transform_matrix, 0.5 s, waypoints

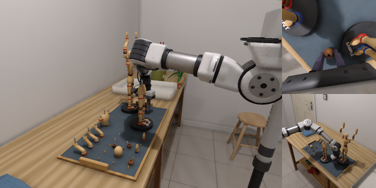R 681 -394 48, -1 0 -100, 97 -26 -1, 32. Base. Camera 395 523 486, 30 -89 -34, -94 -33 1
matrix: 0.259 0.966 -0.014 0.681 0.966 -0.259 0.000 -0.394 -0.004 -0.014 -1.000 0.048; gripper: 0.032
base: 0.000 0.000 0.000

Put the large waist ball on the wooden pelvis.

matrix: 0.258 0.966 -0.015 0.677 0.966 -0.258 0.001 -0.331 -0.003 -0.015 -1.000 0.245; gripper: 0.000
